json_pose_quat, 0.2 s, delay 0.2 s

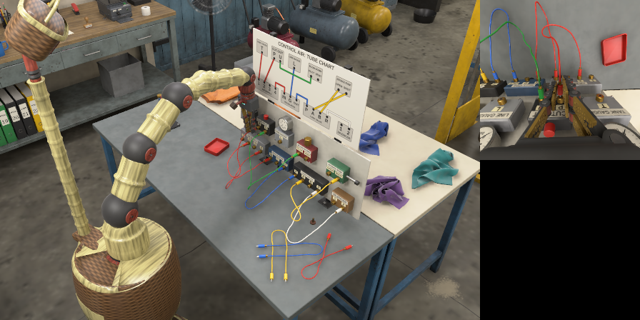R 798 8 226, 10 -3 -99, 22 98 -1, 11. Base. Camera -584 -1046 1394, 61 50 -61, 62 -78 -2
{"arm": {"position": [0.798, 0.008, 0.226], "rotation": [0.051, 0.110, 0.993, -0.010], "gripper": 0.011}, "base": [0.000, 0.000, 0.000]}

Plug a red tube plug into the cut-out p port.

{"arm": {"position": [0.809, 0.005, 0.228], "rotation": [0.052, 0.110, 0.992, -0.010], "gripper": 0.000}}
